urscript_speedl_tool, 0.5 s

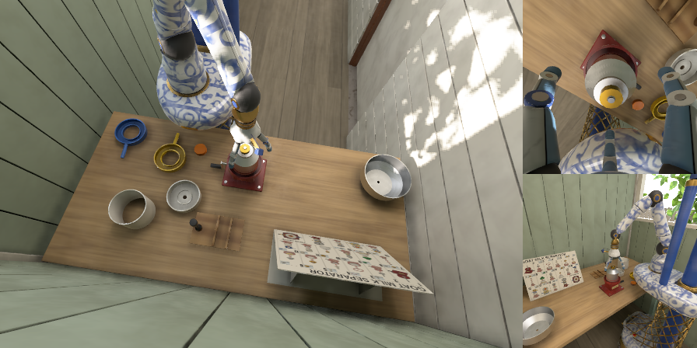R -10 720 401, 0 100 0, -100 0 4, 142, tips 0 -82 147, 71 41 147, -71 41 147. Base. Camera 942, 6 92 39, 100 -6 0

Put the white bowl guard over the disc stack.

speedl(in_tool([-0.001, 0.000, 0.000, 0.00, -0.01, -0.47]), a=5)
rq_move(0)
set_thumb([0.000, 0.000, 0.000])
set_index([0.000, 0.000, 0.000])
set_middle([0.000, 0.000, 0.000])
set_base([0.000, 0.000, 0.000])
